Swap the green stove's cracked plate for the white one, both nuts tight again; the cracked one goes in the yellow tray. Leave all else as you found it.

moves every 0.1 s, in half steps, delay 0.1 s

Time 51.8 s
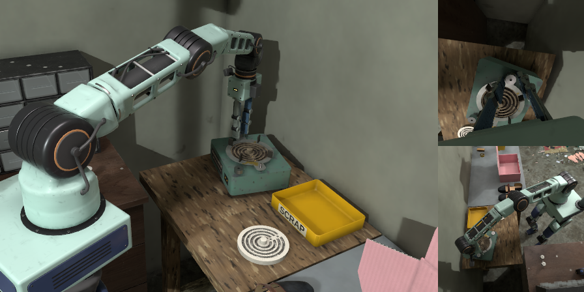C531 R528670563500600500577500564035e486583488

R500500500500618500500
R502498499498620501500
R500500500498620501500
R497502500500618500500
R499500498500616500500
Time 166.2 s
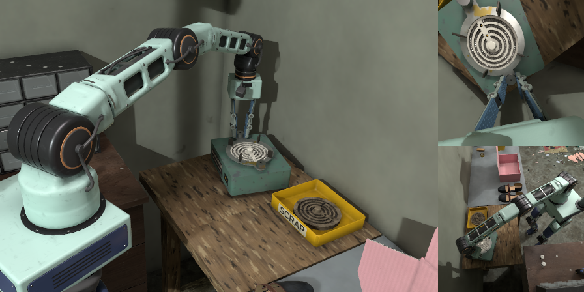C531 R527670563500600500400500502025e479582492

hold
R501500502500500500500
hold
hold
R500500500500492500510
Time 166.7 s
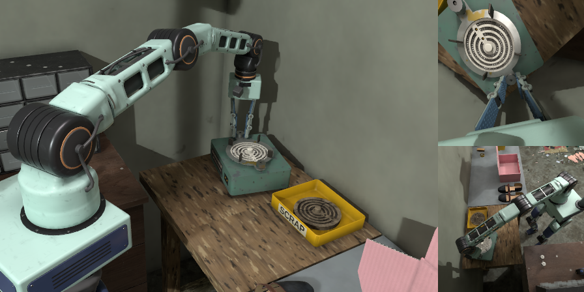C531 R527670563500600500400500503025e479582492

R500500500500478500500
R500500500500440500500
R502500499500402500500
R502500499500384500500
R500500500502382499500
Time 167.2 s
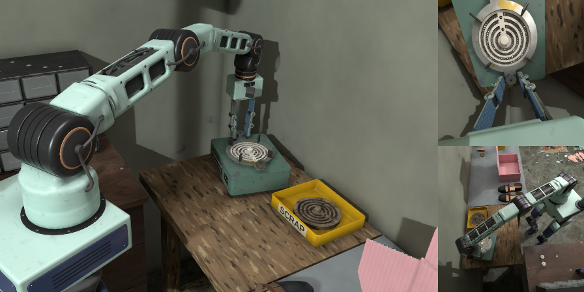C531 R528670563500600500419500441035e480583491

R498500501502382499500
R499500498500380500500
R502502499500382500500
R502500499500380500500
R500500500500382500500
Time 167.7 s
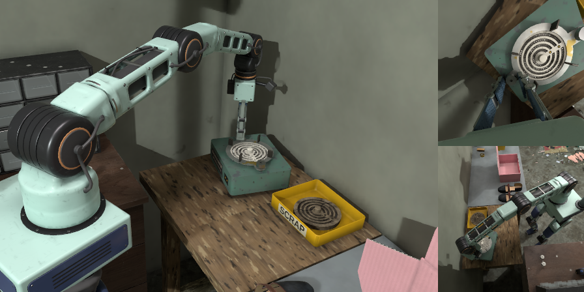C531 R528670563500600500517500401035e482581490

R498500501500382500500
R500500500500380500500
R500500500500382500500
R500500500500382500500
R500500500500384500500
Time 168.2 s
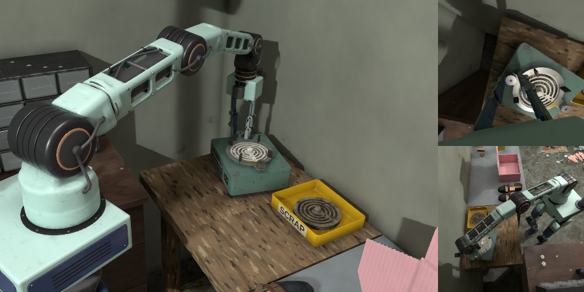C531 R528670563500600500596500472035e484582489

R500500500501382502500
R500500500501380502500
R500500500500382500500
R500500500502382499500
R500500500502384499500
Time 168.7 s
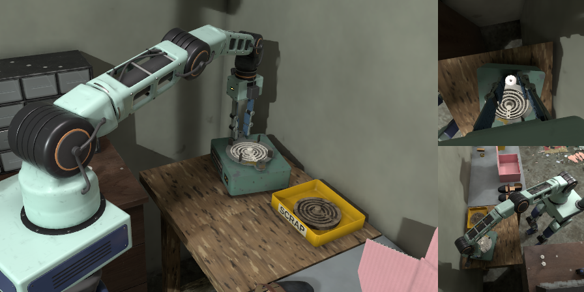C531 R527670563500600500567500574035e486583488

R500498500500380500500
R498500501500382500500
R500502500502386499500
R500500500502408499500
R500498500500432500464
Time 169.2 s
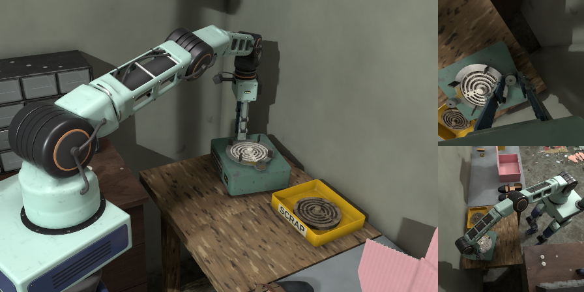C531 R528670563500600500470500595035e488583487

R500500500500462500500
R500502500500484500500
R500500500500494500500
hold
hold
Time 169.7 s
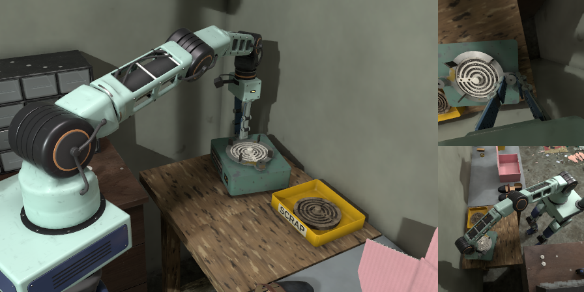C531 R528670563500600500452500588025e488583487

R500500500500550500500
R500500500500596500500
R500500500500612500500
R500500500500614500500
R500500500500616500500
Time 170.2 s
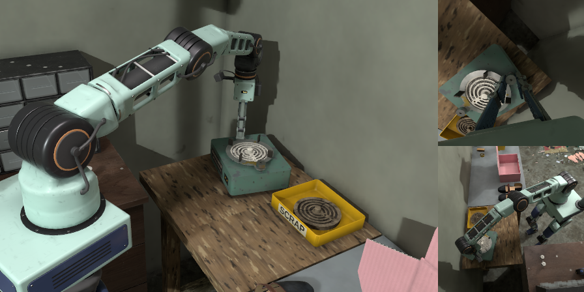C531 R528670563500600500528500596025e487582487

R498500501498616501500
R498500501498612501500e498506501
R500500500500614500500
R500500500500614500500
R500502500500614500500
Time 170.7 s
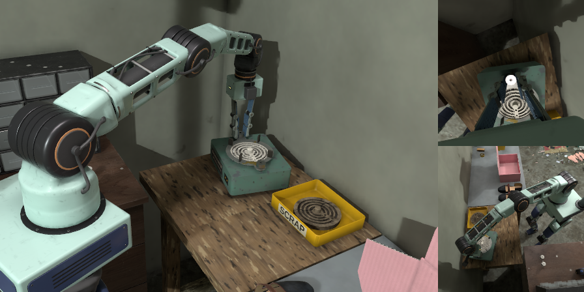C531 R527670563500600500595500531025e486582488

R501502502500616500500
R501502502498614501500
R501502502498612501500
R500502500500616500500
R500502500500616500500
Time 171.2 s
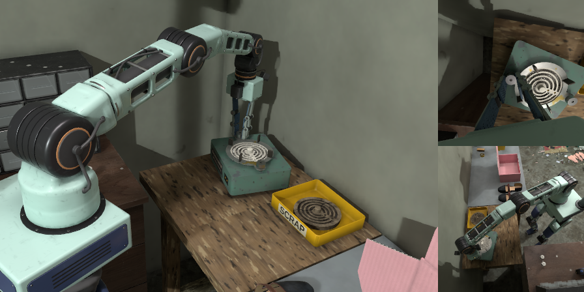C531 R527670563500600500564500424025e484582489

R501502502500614500500
R501502502500614500500
R501502502499612498500
R500502500497612500500
R500502500498612501500
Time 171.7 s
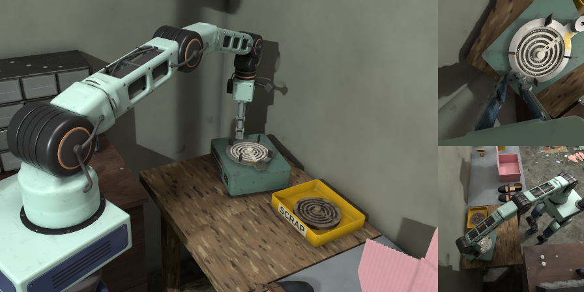C531 R527670563500600500473500404025e482581490

R500502500500590500500
R500502500500568500500
R500502500500546500500
R500502500500532500500
R500502500500518500500
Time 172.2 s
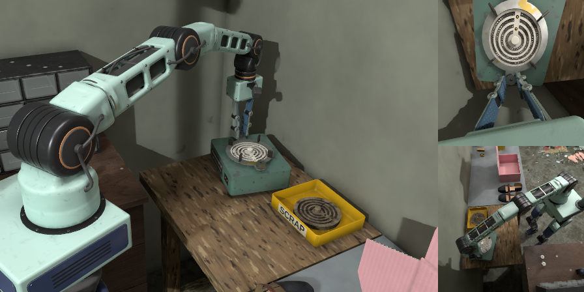C531 R527670563500600501418500443025e480581491

hold
hold
R500502500498502501513
hold
hold
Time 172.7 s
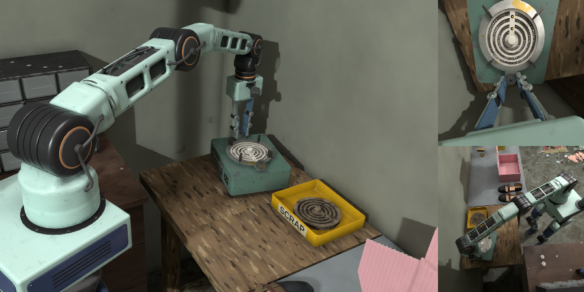C531 R527671563500600500416499445035e481583491

hold
hold
R501498502
hold
hold
hold
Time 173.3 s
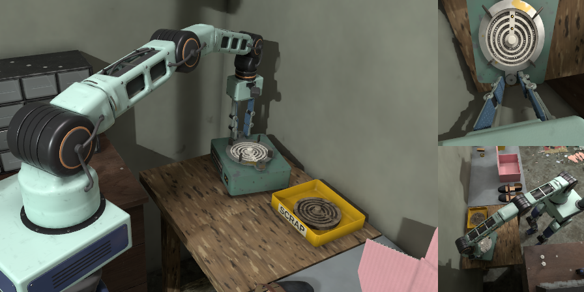C531 R527670563500600500416500445038e481583491

R500486500
R499470498502498499503
R496458495502486499500
R493452488500472500518
R485446476500444500500
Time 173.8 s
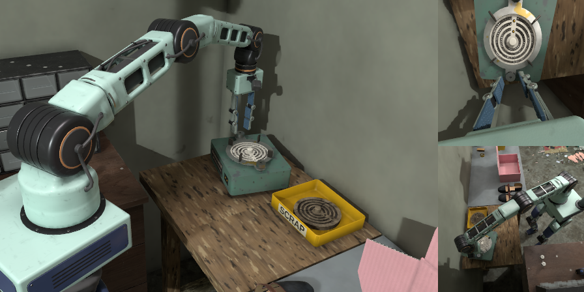C531 R527662562500600501423500436047e479574490

R478442464500418500525
R473440458500408500500
R475444456497410500526
R477452462497420500500
R480462470498436501512e502454463
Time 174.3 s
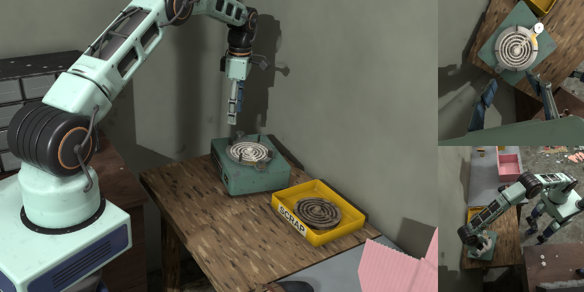C531 R521648553501600500484501401084e477553482

R486474478498458501500
R494482485498478501500
R495492494
hold
R500502500500500500500
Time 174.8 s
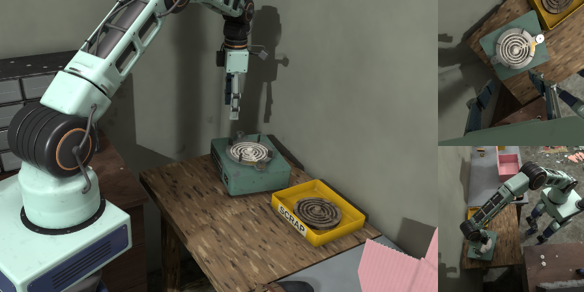C531 R518643548500600500512500401090e476545476

hold
hold
hold
hold
hold
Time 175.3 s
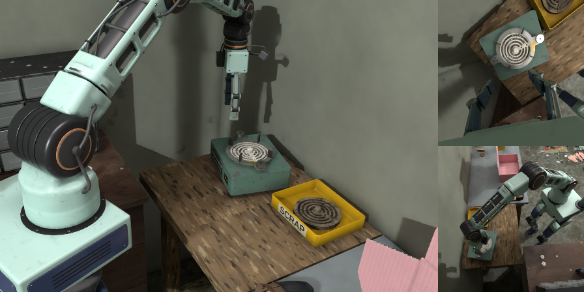C531 R518643548500600500512500401090e476545476

hold
hold
hold
hold
hold
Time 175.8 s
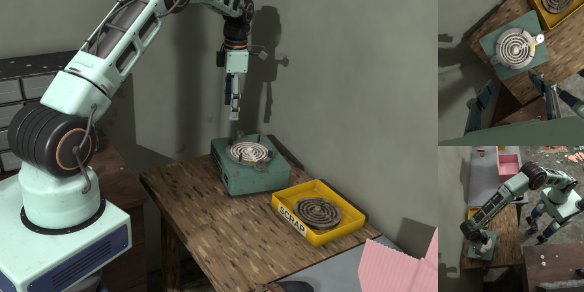C531 R518643548500600500512500401090e476545476

done
